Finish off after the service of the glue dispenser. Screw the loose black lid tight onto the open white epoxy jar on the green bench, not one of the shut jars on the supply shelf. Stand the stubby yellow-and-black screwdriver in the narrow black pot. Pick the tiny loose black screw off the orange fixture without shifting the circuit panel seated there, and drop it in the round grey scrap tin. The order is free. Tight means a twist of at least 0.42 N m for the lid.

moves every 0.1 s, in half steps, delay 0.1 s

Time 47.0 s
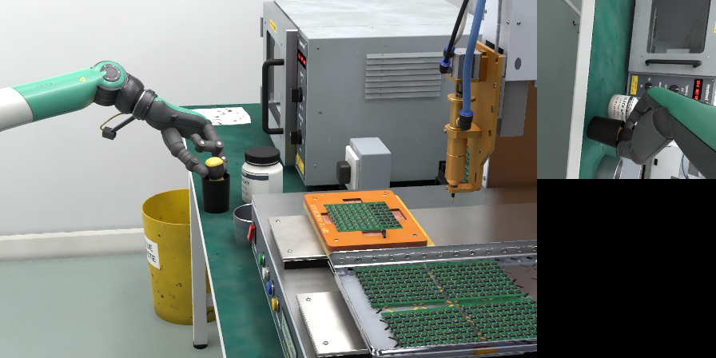C521 R472651668552557436575504565014t521535653i523584655m508556579

Rt500499500i500501500
Rt500498500i500501500
Rt500498500i500502500
Rt500493500i499505500m500499504
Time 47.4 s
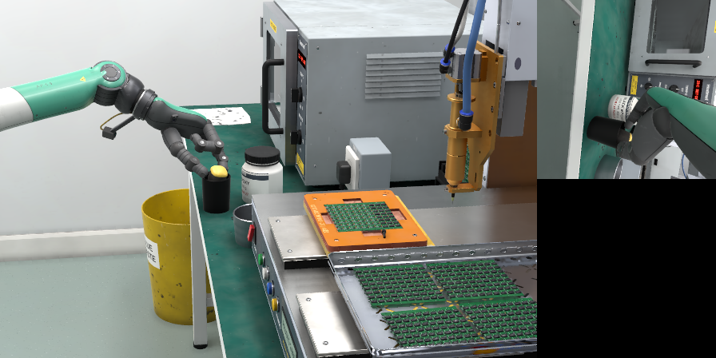C521 R472651668552557436575504565017t521533653i523586655m508556579

Rt500493500i499504500m500500507
Rm500500507
Rm500500508
R500498500m500499506
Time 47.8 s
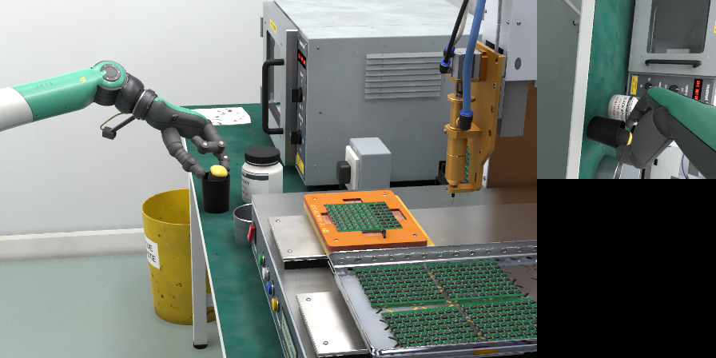C521 R472651668552557436575504565025t521527653i522590655m508555585

R496484506m500499505
R492468511m500500503
R489456514
R488450517
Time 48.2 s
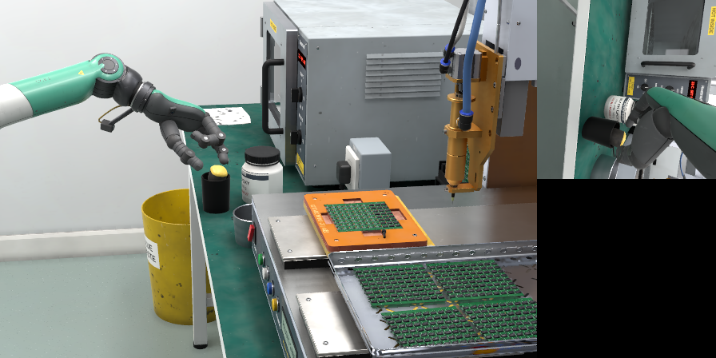C521 R471647669552557436575504566026t521526653i522590655m509554592

R489458514
R493472508
R497486504
hold
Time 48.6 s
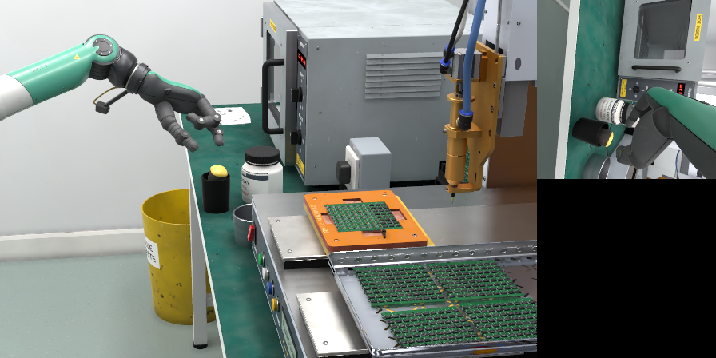C521 R469638672552557436575504566026t521526653i522590655m509554592

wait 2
Rt500498501i500502501
Rt500490502i499511502
Rt500477502i499523501
Rt501471500i500532498
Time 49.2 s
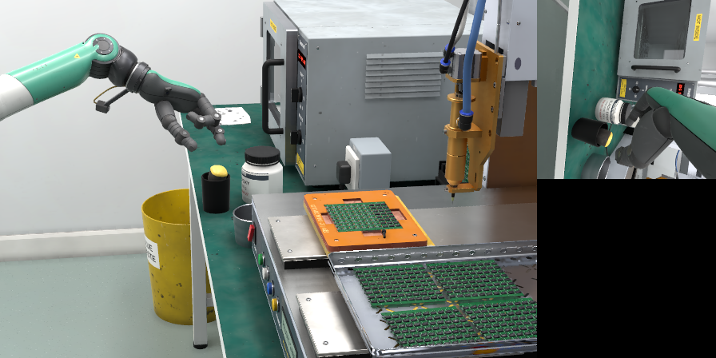C521 R469638672552557436575504566035t521520654i521597656m509554593

Rt501471497i501526497
Rt501481497i501516497
hold
Rt500496499
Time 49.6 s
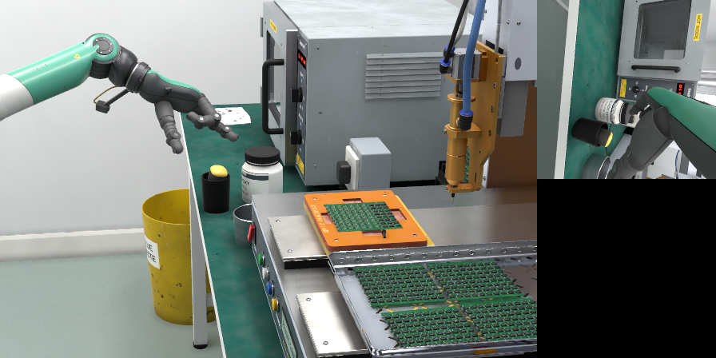C521 R469638672552557436575504565082t522488652i522628653m509554593

hold
R504486494502502499500t500510501i500496501
R510462484506506499500t500512502i500490502
R522444463510512498500t499512501i499485502
